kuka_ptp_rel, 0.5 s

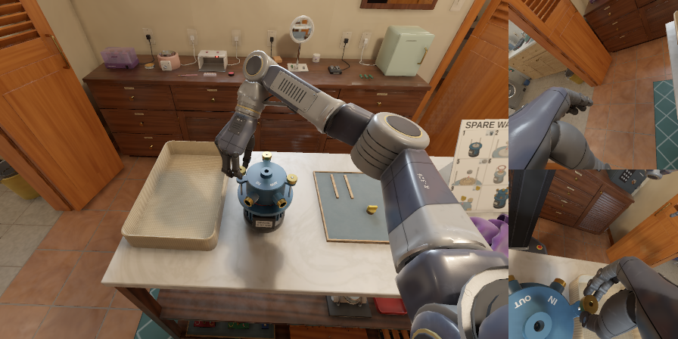R joints 14 89 -78 44 118 -105 -98, 518 -59 225, 0 0 -100, -70 72 0, 20, tips 15 27 124, 24 61 126, 6 63 126, -10 43 55, -22 42 51. L joints 95 86 -58 113 76 -91 33, 378 441 308, 0 0 -100, -94 -35 0, 96, tips 15 12 123, 21 -106 124, 4 -106 125, -13 -107 122, -28 -104 102. Torso joints 631. Base. Head -12 45. Camera 100 -3 641, 70 -15 -70, -21 -98 1

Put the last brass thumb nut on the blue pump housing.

R: PTP_REL {A1 0.18, A2 -1.53, A3 -0.21, A4 0.45, A5 -1.01, A6 1.03, A7 -0.61}
R: GRIP(4.7)
